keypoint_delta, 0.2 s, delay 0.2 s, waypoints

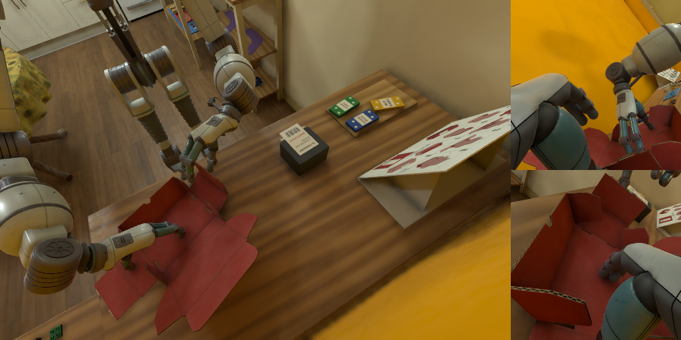R -377 675 154, 4 100 -4, 79 -1 61, 119, tips 21 -23 146, 30 138 148, 6 139 146. L -222 541 337, -31 70 -64, 32 71 63, 85, tips 22 -5 153, 30 -110 155, 6 -111 154. Base. Camera 688, -10 85 52, 99 11 0

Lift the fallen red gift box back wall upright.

R501524500499498503492502498t501521506i500487504m499496503 L504463496511507522507531514t500500500i500500500m500500500 B500500500
